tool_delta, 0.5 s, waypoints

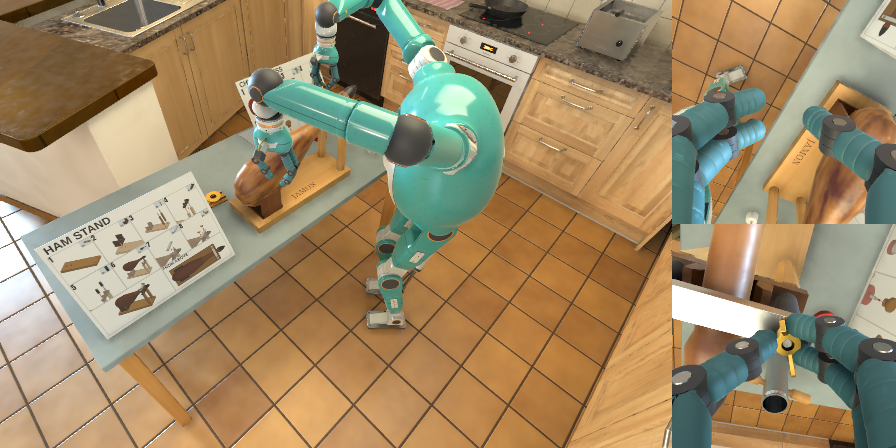R -9 673 1244, 0 100 0, -88 0 47, 6, tips 0 -12 145, 12 9 146, -12 12 147. L -116 619 698, 2 100 1, -94 2 33, 24, tips 0 21 146, 12 -20 146, -12 -20 146. Base. Camera 1788, 3 75 66, 100 -5 0

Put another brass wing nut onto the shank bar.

R502500502500500597494t500508497i500497499m500492497 L500500500500500500499t500500500i500500500m500500500 B500500500
